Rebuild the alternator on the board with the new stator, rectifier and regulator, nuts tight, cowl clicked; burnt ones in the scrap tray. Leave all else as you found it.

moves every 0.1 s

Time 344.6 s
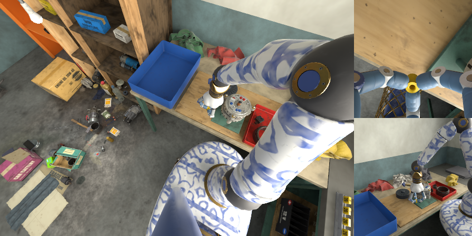C566 R545656333500600501588500452011t500486631i511506631m489506631e554536279

R528449496499529500500
R539456494499530500500
R545468493499528500500
R544479493499523499500
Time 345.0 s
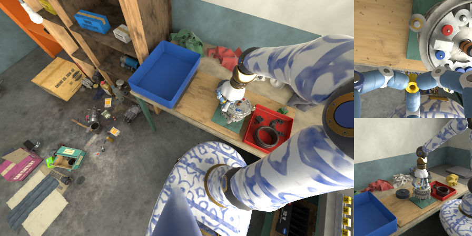C566 R561639330499600500561501421011t500486631i511506631m489506631e555531264

R537491494499515499500
R528499495499509499500
R515501498
R505501499
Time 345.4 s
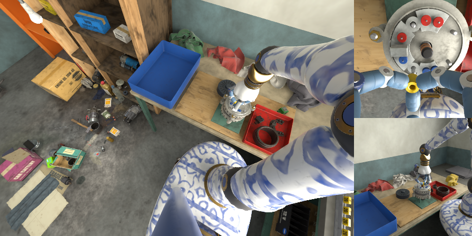C566 R570638329500600499551500414011t500486631i511506631m489506631e556531263

hold
R500500500
hold
R500502500501500500500
R501505500
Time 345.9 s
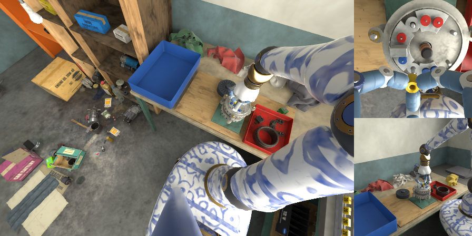C566 R571638329500600500552500414011t500486631i511506631m489506631e556531263

R501509500
R501512500
R500513500
R500511500
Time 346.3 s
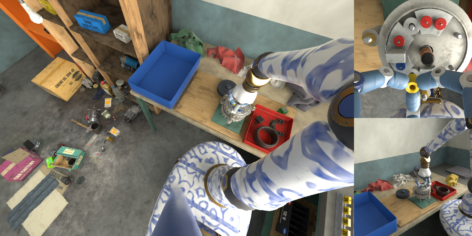C566 R571643329500600500551500414011t500486631i511507631m489506631e557531265

R500507501
hold
hold
Rt500504498i494496496m506496496
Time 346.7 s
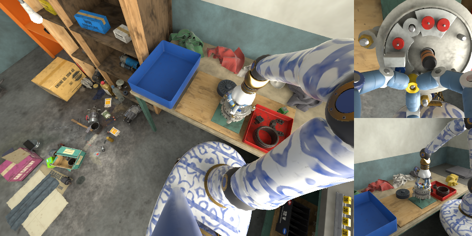C566 R571645329500600500551500414011t500486631i511507631m489506631e557532267

Rt500501500i498498499m502499499
Rt500499500i501500500m499500500
Ri501501500m499501500
Rt500498500i502501500m499501500
Rt500497500i502501500m498501500
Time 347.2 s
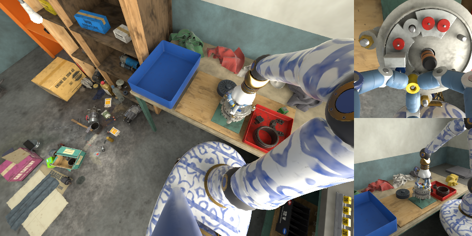C566 R571645329500600500551500414014t500484631i513508631m487508631e557532266

Rt500496500i503501500m497501500
Rt500496500
Rm499501500
Rt500499500
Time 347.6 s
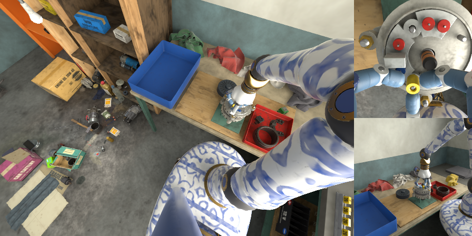C566 R571645329500600500551500414021t500480631i515509631m485509631e557532266

Rt500501500
Ri501501500m499501500
R501498500t500498500i503502500m497502500
R503488500500499501500t500492501i508505501m492505501
R507478500500496501500t500487503i512507503m488507503
R522479502499485500500i510506503m490506503
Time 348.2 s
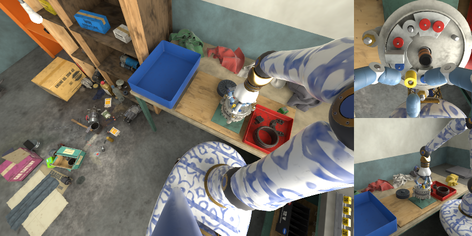C566 R572640329499600500554501416037t500473632i522513632m478513633e557531264

R537487505499473499500t500494502
R545497507498463500500
R546503506497455500500
R545506506497451500500i501500500m499500500
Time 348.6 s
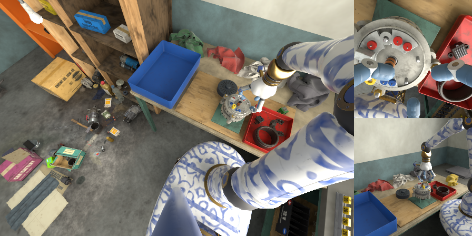C566 R589637331500600497588499452050t500467634i528517634m472517634e562533269

R544508506497450501500
R543508505497450501500e527511516
R542508505497450501500
R542508505497450502500
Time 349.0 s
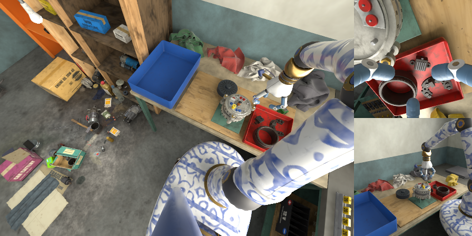C566 R608641334502600493597500523050t500467634i529516634m471517635e573538276

R541508506496450503500
R541508506496450503500
R542508506496450504500
R542508505496450505500
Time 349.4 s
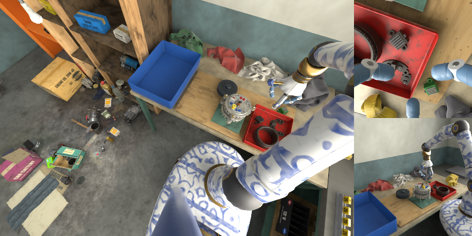C566 R626644336503599489557508582050t500467634i529516634m471517635e586545282

R542509505496450505500
R541511505496451505500
R540513505496451505500
R539519506495451506500
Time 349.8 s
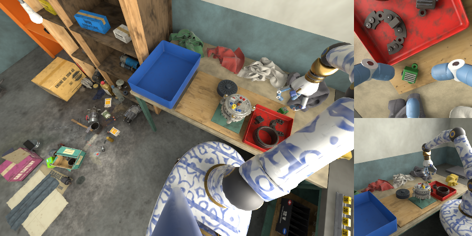C566 R643649338504599485488516598050t500467634i529516634m471517635e599556285

R536525505495453506500
R528532504496459506500
R520534503497467505500
R511532502498478503500
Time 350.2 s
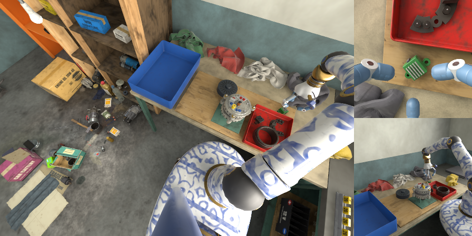C566 R656661340505598481433518572050t500467634i529516634m471517635e610570290

R505527502499489501500
R500515501500496500500
R500505500
hold
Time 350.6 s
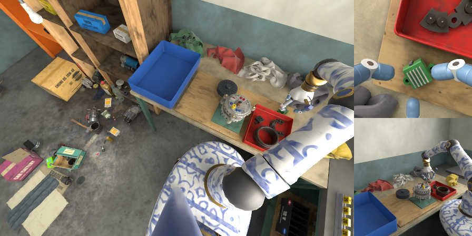C566 R657668340506598481426517565050t500467634i529516634m471517635e612574291

hold
R499506502
R500512502500499500500
R500514502
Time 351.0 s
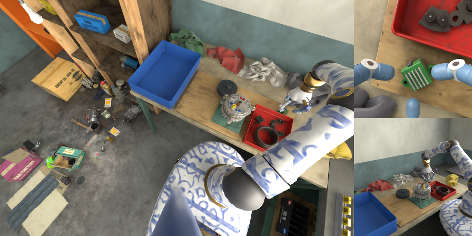C566 R657671341506598480426517565050t500467634i529516634m471517635e612576292

R500512501t500503498i498499498m502499498
R500509500t500508498i493496498m507496498
R500505499t500511499i490494499m510494499
Ri490494500m510494500
